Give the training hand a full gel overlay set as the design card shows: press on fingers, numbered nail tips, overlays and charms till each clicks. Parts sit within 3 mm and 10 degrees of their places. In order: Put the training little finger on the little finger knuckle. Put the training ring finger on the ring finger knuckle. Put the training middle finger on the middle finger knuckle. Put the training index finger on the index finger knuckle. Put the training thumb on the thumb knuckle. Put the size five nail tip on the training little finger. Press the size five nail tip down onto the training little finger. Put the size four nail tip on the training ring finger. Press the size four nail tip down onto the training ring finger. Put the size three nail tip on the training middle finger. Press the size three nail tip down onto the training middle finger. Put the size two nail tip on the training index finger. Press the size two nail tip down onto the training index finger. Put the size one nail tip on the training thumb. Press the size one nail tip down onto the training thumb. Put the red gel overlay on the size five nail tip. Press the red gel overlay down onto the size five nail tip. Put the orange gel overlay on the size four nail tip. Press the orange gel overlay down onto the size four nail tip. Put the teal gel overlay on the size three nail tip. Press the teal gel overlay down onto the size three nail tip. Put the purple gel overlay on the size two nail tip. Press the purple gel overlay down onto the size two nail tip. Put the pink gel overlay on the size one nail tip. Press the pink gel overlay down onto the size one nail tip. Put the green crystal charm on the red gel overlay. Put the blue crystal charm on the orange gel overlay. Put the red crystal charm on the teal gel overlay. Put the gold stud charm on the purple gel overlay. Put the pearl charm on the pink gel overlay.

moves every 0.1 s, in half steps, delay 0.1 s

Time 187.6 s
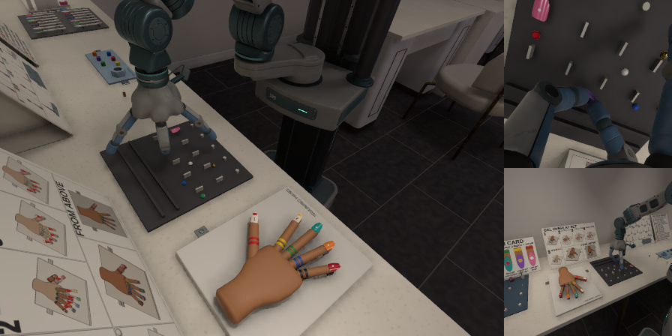C545 R460609375500600500536500407004t500489657i612500648m500511658r388500647e493504425

R587478452500428500500
R587482452500426500500r501500501
R587486452501426498500
R588490451501426498500
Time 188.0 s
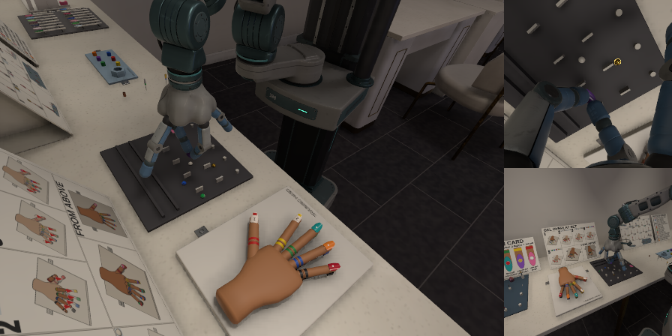C545 R478604365499600500578500437004t500489657i611500649m500511658r389500648e501502423

R588494451500426500500
R587494452498426499500
R589496453498426499500
R587500452500426500500
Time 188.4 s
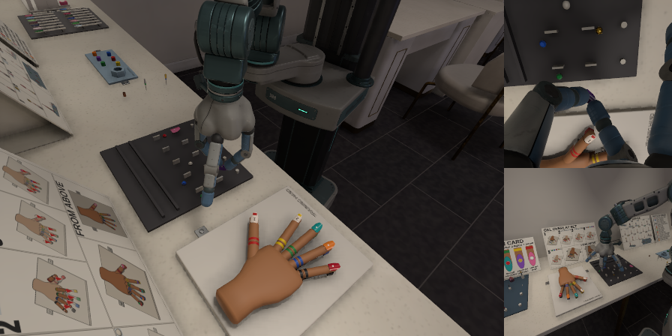C545 R496602355500600500599500487004t500489657i611500649m500511658r389500649e507503417

R587504452500426500500
R584506453498428499500
R580506455498432499500
R574508461500438500500
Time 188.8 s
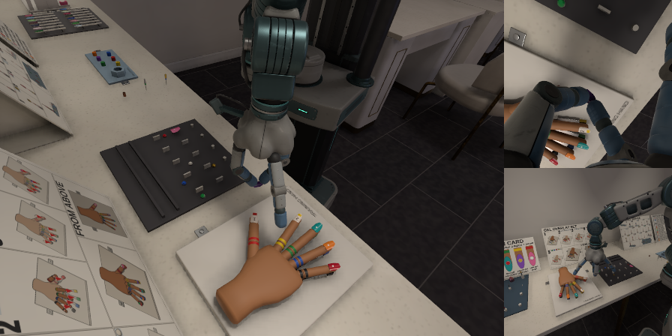C545 R514603345500600500592500540004t500489657i611500649m500511658r390500649e514505409

R568512463500444500500
R557516468498452499500
R548518475498458499500
R537524481498470499500
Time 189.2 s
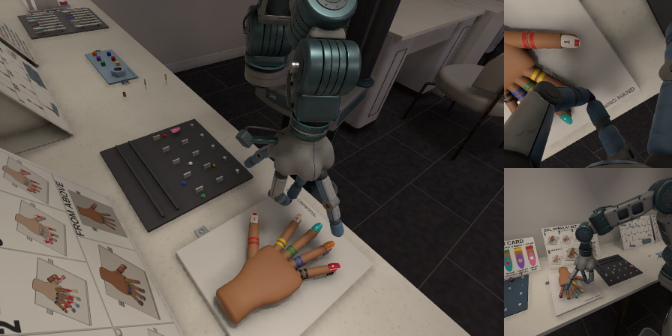C545 R529605337500600500568500574004t500489657i611500649m500511658r390500649e521508401

R521530487498484499500
R508530496500492500500
R503524499
R502514501
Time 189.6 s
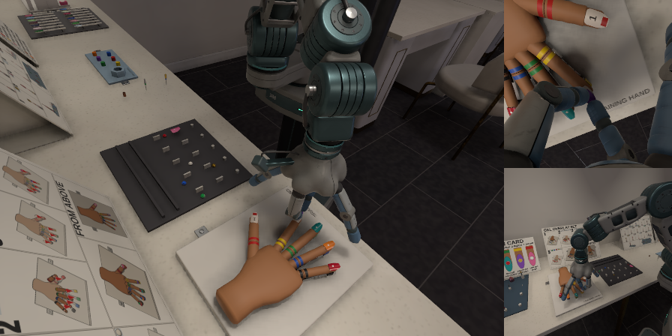C545 R534611334500600500555499583004t500489657i611500649m500511658r390500649e524511396

R499506502
hold
hold
Rm500495497
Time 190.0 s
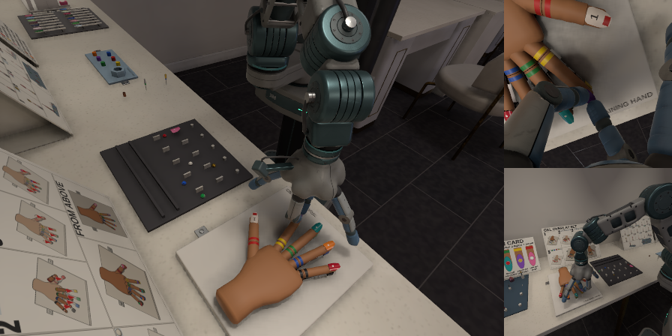C545 R534613334500600500555500584004t500489657i611500649m500511658r390500649e524511395

Rt500502499i503500498m500497498r496500498
Rt500498500i509500493m500501499r491500493
Rt500496500i513500490m500504500r488500490
Rt500496500m500505500r492500493
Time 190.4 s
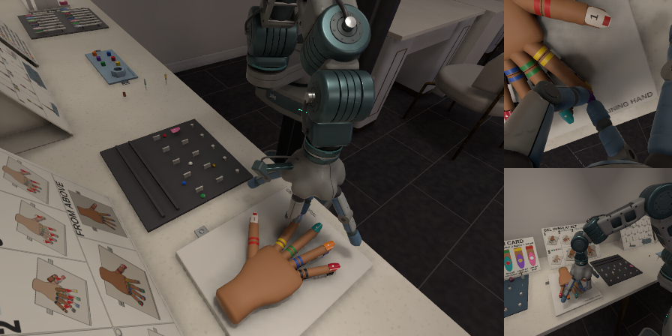C545 R534613334500600500555500584004t500488657i616500645m500511657r384500645e524511395

Rm500504500r494500495
hold
R500496500
R502492501
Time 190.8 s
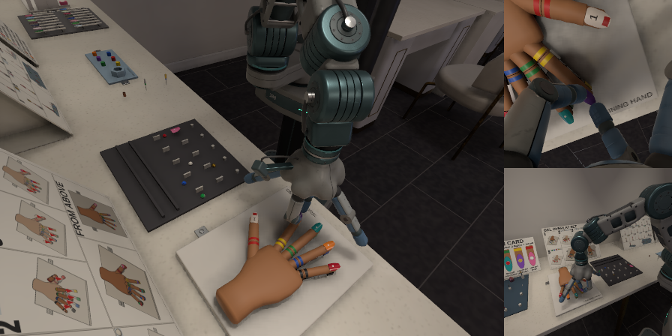C545 R534613334500600500555500584012t500484657i624500639m500516657r376500638e524511395

R506494509
R511498517
R508500513
R504504505
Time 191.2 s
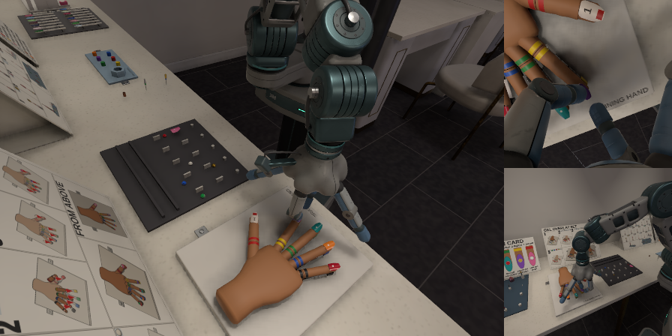C545 R535612336500600500555500584012t500484657i624500639m500516657r376500638e524510397

R500510500
R500514500
R499518502
R501522503
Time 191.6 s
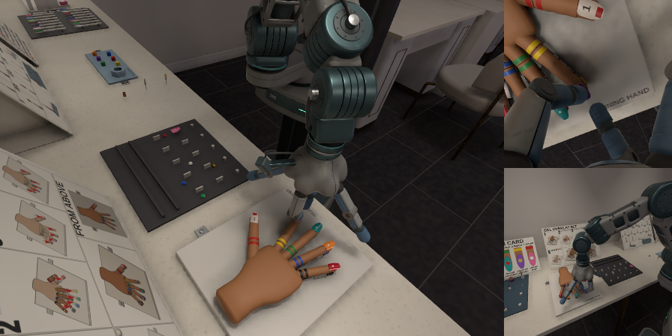C545 R535613336500600500555500583011t500486656i624500639m500516657r376500638e524510397

Rt500497502
R501518506
Rt500495503
Rt500494504
hold
R501504506t500493504
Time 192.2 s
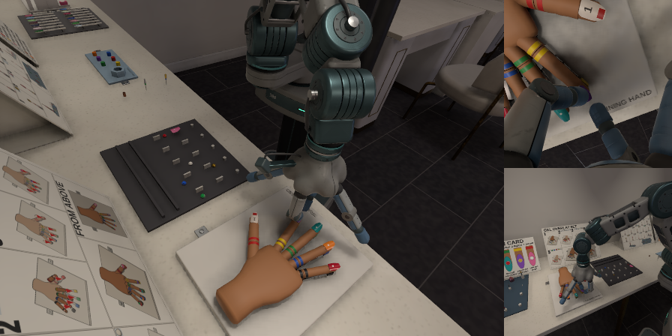C545 R535614336500600498555501583009t500487655i624500639m500516657r376500638e524511397

R496478507t500493504
R474464509503504499500t500494504
R443460513500510500500t500499500
R415472520500516500500t500503498
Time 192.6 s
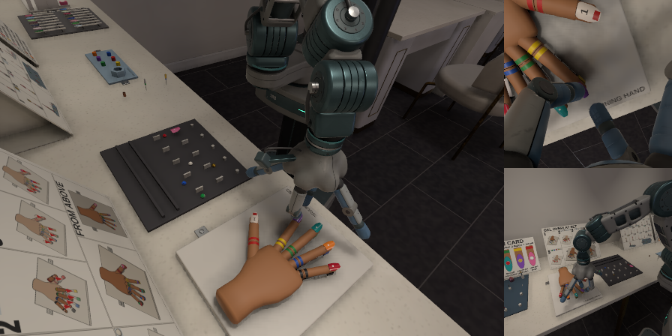C545 R534610337500600500556500583016t500481660i624500639m500516657r376500638e523509399

R393482523501518498500
R383490528501520498500
R377496529500520500500t500501499
R386504527502520501500e447506522
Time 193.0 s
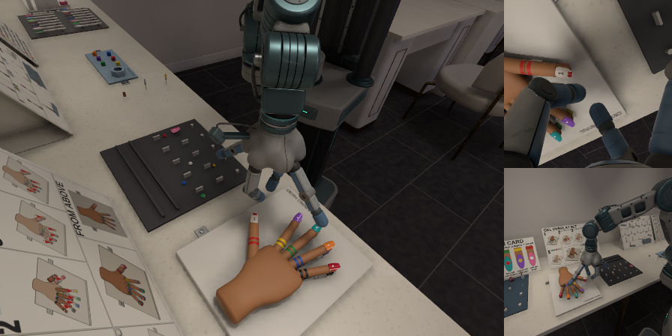C545 R513605342501600500566500575013t500483658i624500639m500516657r376500638e513507406

R395510524502518501500
R409514521500516500500
R427518516500512500500
R448520513499508502500
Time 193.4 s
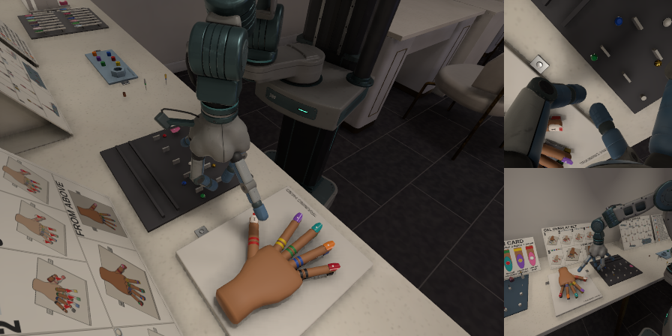C545 R491607347501600500575499566013t500484657i624500639m500516657r376500638e503508410

R468522508499506502500
R482516505
hold
hold
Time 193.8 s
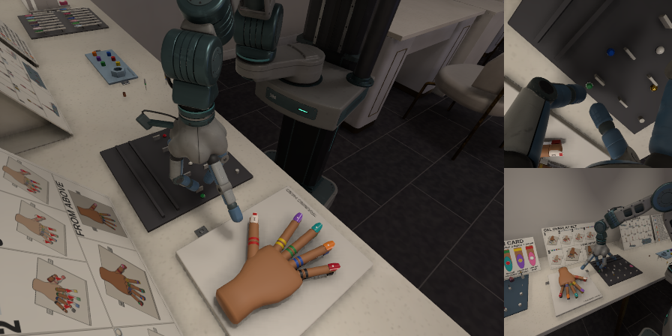C545 R483611349500600500578500563013t500484657i624500639m500516657r376500638e499510409

hold
R501516498
R499530497
R498536499
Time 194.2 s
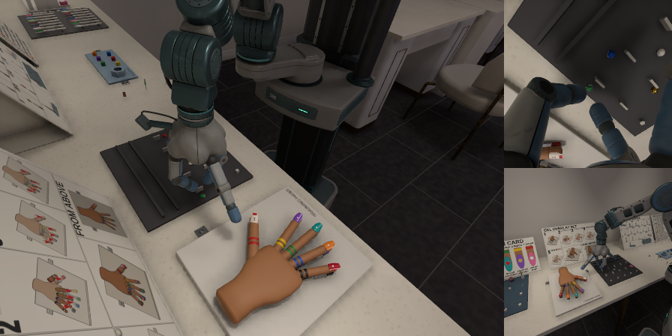C545 R483612349500600500578500563013t500484657i624500638m500516657r376500638e499510409

R498532499
R499526502
R500516500
R497508498
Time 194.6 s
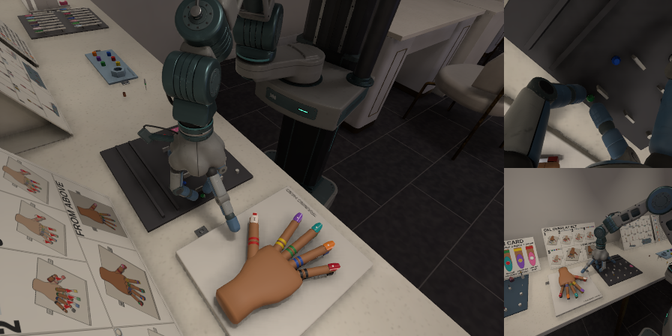C545 R482619349500600500578500563013t500484657i624500639m500516657r376500638e498512406

R493502493
R489500491
R489500491
R490500493
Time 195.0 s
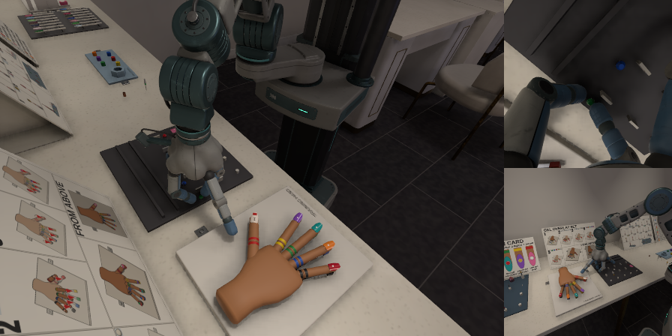C545 R481620347500600500578500563013t500484657i624500639m500516657r376500638e497513405

R490500493
R493500496
R498498499
R502492501
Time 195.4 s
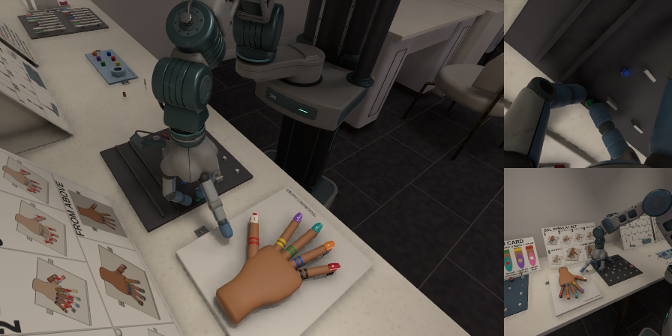C545 R479620346500600500578500563013t500484657i624500639m500516657r376500638e497514404

R503484502
R503472502
R502464501
R502464501
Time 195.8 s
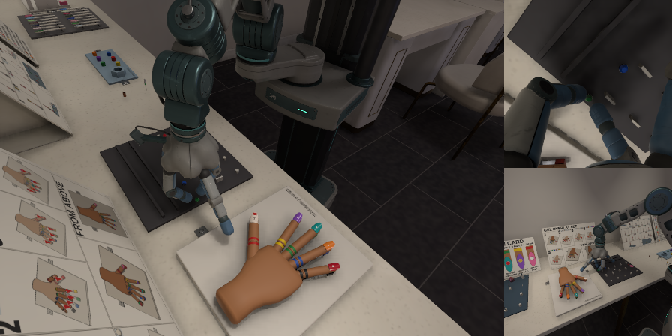C545 R479617346500600500578500563013t500484657i624500639m500516657r376500638e497513405

R500472500
R500484500
hold
hold
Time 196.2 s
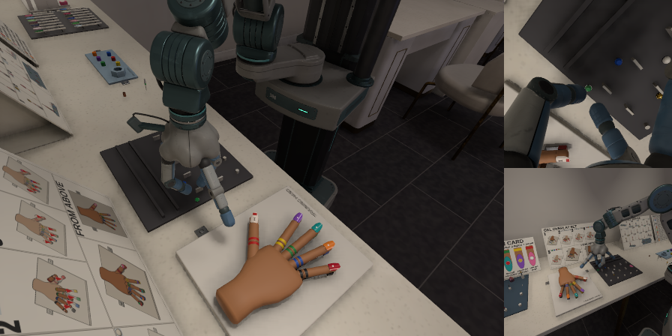C545 R480611346500600499578500563013t500484657i624500639m500516657r376500638e498511407

hold
R497500508500516500500
R495500518500532500500
R492498531500548500500
R492498538500562500500
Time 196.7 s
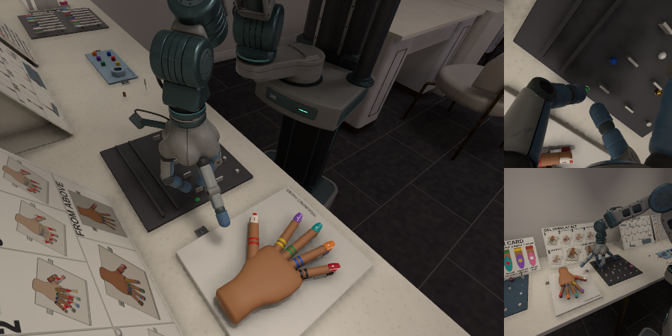C545 R479611348500600500584500554013t500484657i624500639m500516657r376500638e498510409

R491500547501576498500
R490502551501586498500
R486500553500590500500
R488500554502588501500
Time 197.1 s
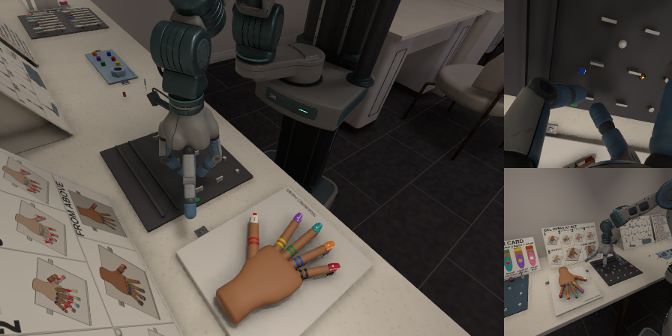C545 R477611357500600499600500504013t500484657i624500638m500516657r376500638e498507415

R488500550501584498500
R489500545501576498500
R492500538501564498500
R493500532502552501500
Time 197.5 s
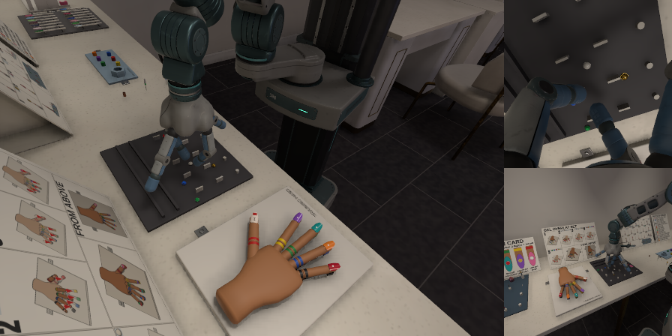C545 R475611368500600499584500446013t500484657i624500638m500516657r376500638e498503422

R494502523502538501500
R496502517500526500500
R497500508501514498500
hold
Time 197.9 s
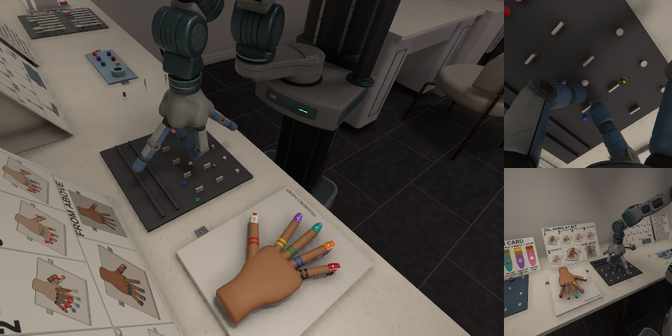C545 R474611373500600500564500423013t500484657i624500638m500516657r376500638e499502425

hold
hold
hold
R500516500
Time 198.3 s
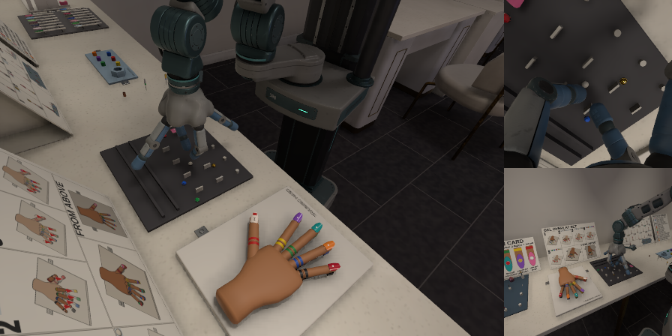C545 R474611373500600500562500422013t500484657i624500638m500516657r376500638e499502425

R500530500
R499536502
R499532502
R500524500
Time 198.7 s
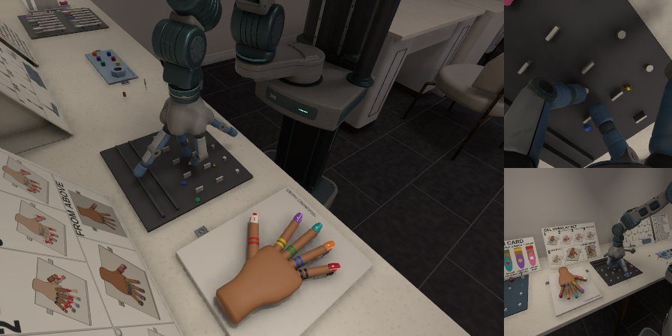C545 R474617374501600501562500422013t500484657i624500638m500516657r376500638e497503422

R501516498
R503508495
R507502493
R509500489
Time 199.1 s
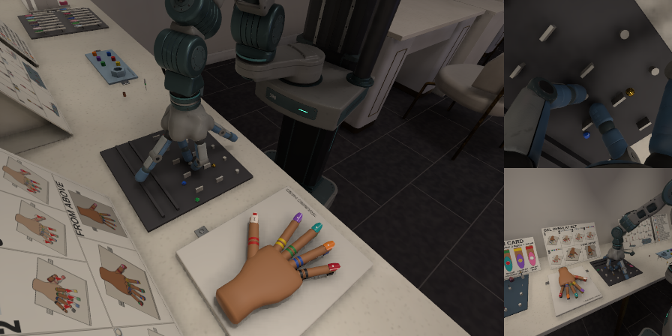C545 R474620373500600500562500422013t500484657i624500638m500516657r376500638e496505420

R509500489
R509500489
R507500490
R504500493
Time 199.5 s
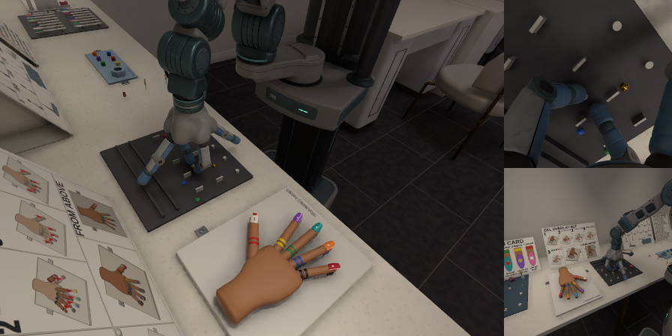C545 R476620371500600500562500422013t500484657i624500638m500516657r376500638e497505418

R501498498
R499492502
R498484503
R498472503
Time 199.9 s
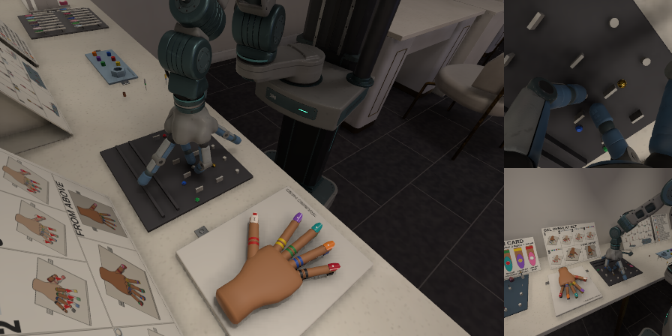C545 R476619370500600500562500422013t500484657i624500638m500516657r376500638e498505418

R498462503
R499464502
R500472500500500500500
R500486500
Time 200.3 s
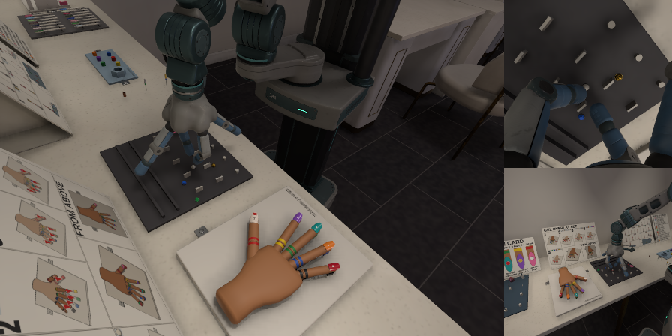C545 R476612371500600500562500422013t500484657i624500638m500516657r376500638e499503422

hold
R500500500
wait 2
R493496510500514500500t500499500m500501500
R487492523500532500500
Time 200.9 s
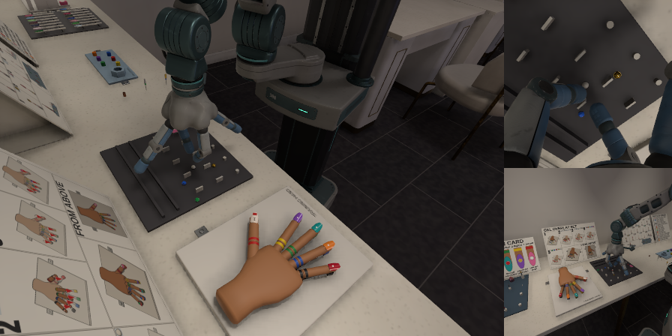C545 R476611371500600500562500422013t500484657i624500638m500516657r376500638e500502423

R480492537500550500500
R476494547500562500500
R471496555500576500500
R465496563500586500500
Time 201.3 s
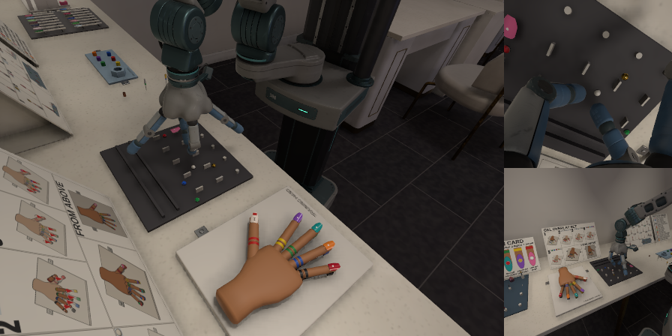C545 R472609378500600500534500406015t500483657i624500638m500517657r376500638e500501428

R463496567500590500500
R464498565501588498500e496496538
R469498561501584498500e497498534
R469500557503576499500
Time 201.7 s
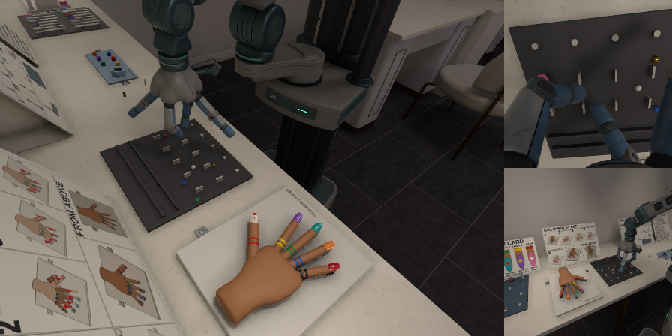C545 R465609391500600499471499404015t500483657i624500638m500517657r376500638e500499436

R475500548502564501500
R479500539500552500500
R483498529500540500500
R489500519500528500500
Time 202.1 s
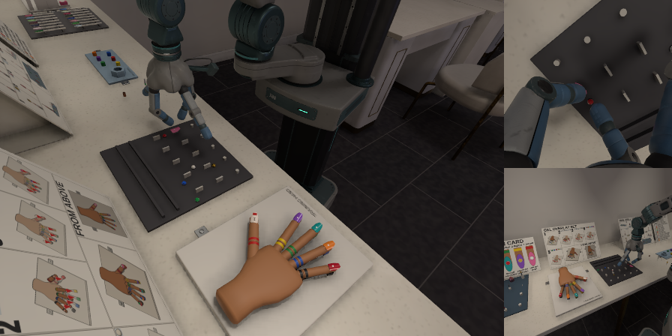C545 R459609401500600500430500429015t500483657i624500638m500517657r376500638e500499441

R496500509
hold
hold
hold
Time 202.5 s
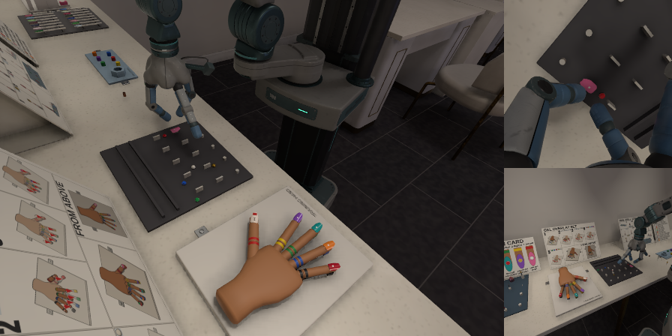C545 R458608404500600500421500438015t500483657i624500638m500517657r376500638e500499442

R500518500
R500536500
R498542499
R500532500
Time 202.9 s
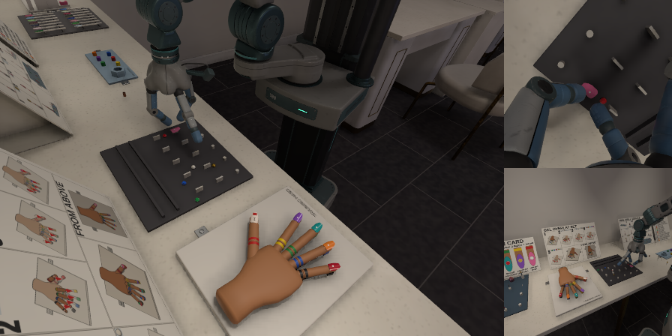C545 R458613404500600500422500438015t500483657i624500638m500517657r376500638e498499440

R502522501
R500512500
R500506500
hold
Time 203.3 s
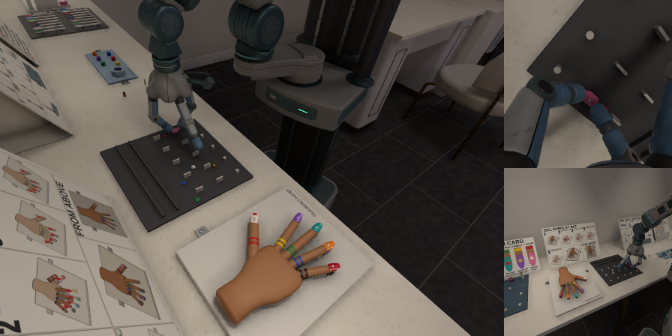C545 R458617404500600500422500438015t500483657i624500638m500517657r376500638e495500438

R500500500
hold
hold
Rt500504500m500495500
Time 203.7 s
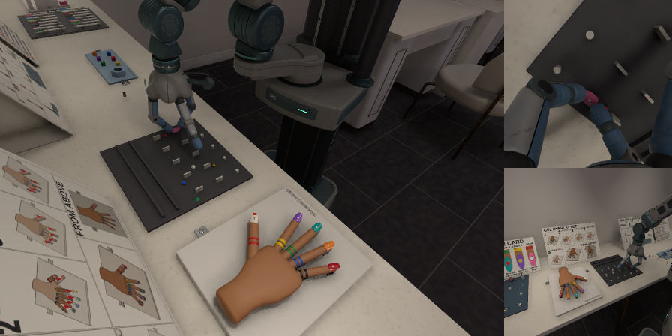C545 R458618404500600500422500438015t500483657i624500638m500517657r376500638e495500438

hold
Rt500504500m500495500
Rt500505500m500495500
Rt500502500m500495500
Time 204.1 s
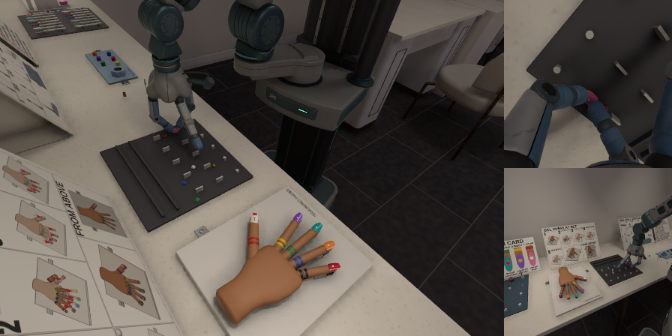C545 R458617404500600500422500438007t500487657i624500638m500513658r376500638e495500438

Rt500499500m500497500
Rt500503498i499500501m500495497r501500501
Rt500504498i497500503r504500503
Ri495500504r505500504
Ri495500504m500495497r506500505
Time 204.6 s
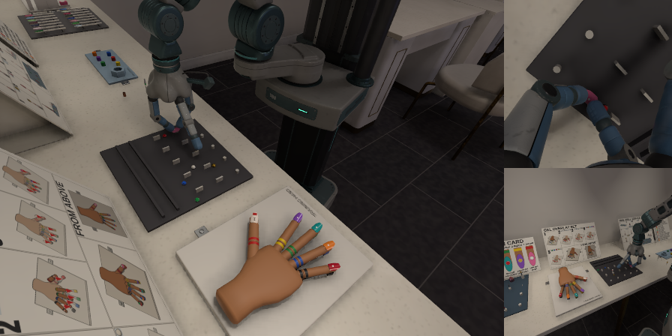C545 R458617404500600500422500438006t500487658i622500640m500511658r378500640e495500438

R500492500i496500504r507500505
R501472498i494500505r506500505
R513456484500494500500i494500504r506500505
R530450462500486500500i498500501
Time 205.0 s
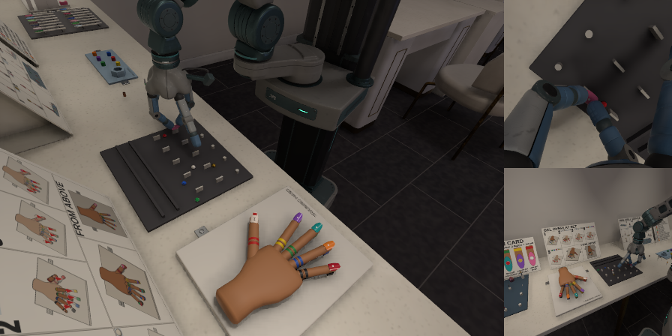C545 R458614404500600500422500438006t500487658i616500645m500512658r385500646e497500439

R548454436501478498500
R561462416501470498500i497500502r498500498
R571472405500466500500r496500497
R575480399500466500500
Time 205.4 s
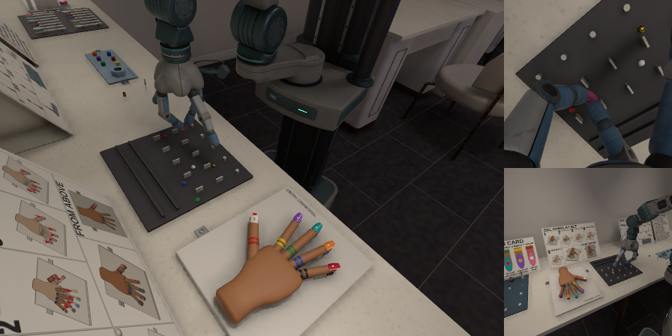C545 R469605389500600500434500425006t500487658i613500647m500512658r387500647e504498438

R578486398500466500500r501500500
R577490400500464500500r500500499
R575494399500464500500r501500500
R575498399500464500500r503500502
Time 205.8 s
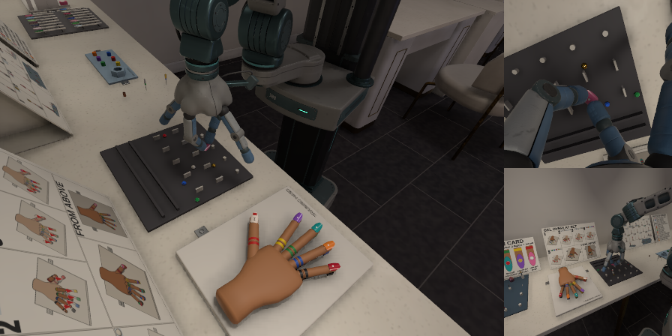C545 R485602368500600500455500410006t500487658i611500649m500512658r386500646e508499427

R574502400498466499500
R572506406498466499500
R565508414498470499500
R559512422497472501500
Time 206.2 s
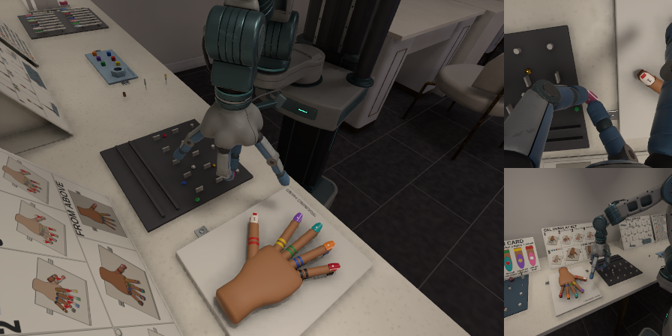C545 R500602348500600501479501402006t500487658i611500649m500512658r389500648e513502411

R550516432497476501500
R542520444500480500500
R531526458500486500500
R518532476498492499500
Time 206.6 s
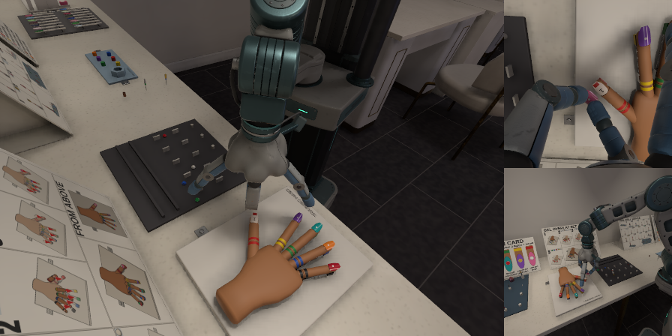C545 R510606334500600501495501400006t500487658i611500649m500512658r389500648e517507398

R508532491
R501524498
R500516500
hold
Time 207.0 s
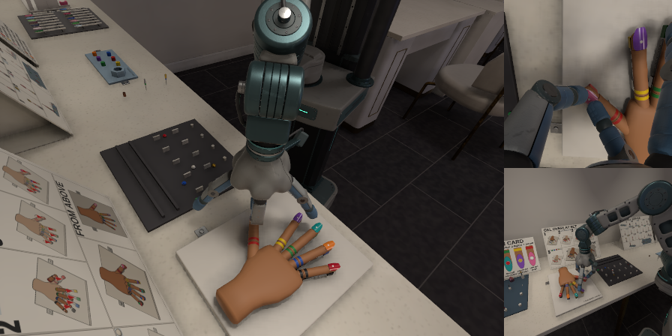C545 R512612332500600500497500400006t500487658i611500649m500512658r389500648e518510394

hold
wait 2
Rt500502499i503500498m500497498r497500498
Rt500499499i509500493m500501499r491500493
Rt500497500i513500490m500503500r488500491
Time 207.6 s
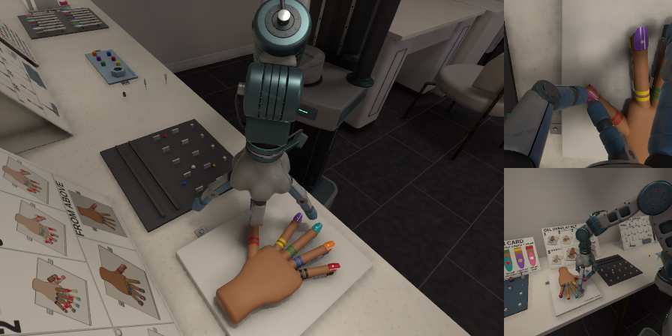C545 R511612332501600500497500400006t500487658i612500648m500512658r388500647e518510393

Ri511500491m500504500r490500492
Rr494500495
Rm500502500
R500496500
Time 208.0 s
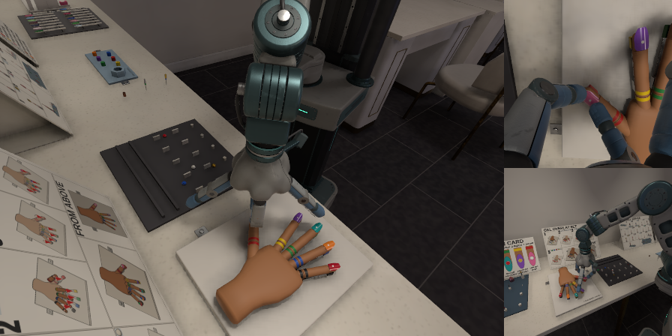C545 R511612332501600500497500400012t500484658i624500638m500516657r376500639e518510393

R499492502
R499492512
R500496522
R501502517
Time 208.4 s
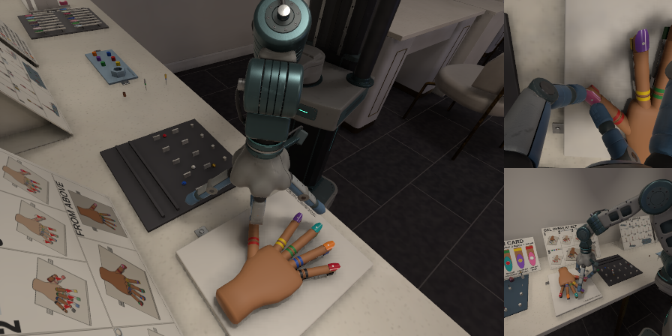C545 R511611334501600500497500400013t500484658i624500638m500516657r376500638e518509395

R501506506
R500510500
R498514499
R499518502m500500501
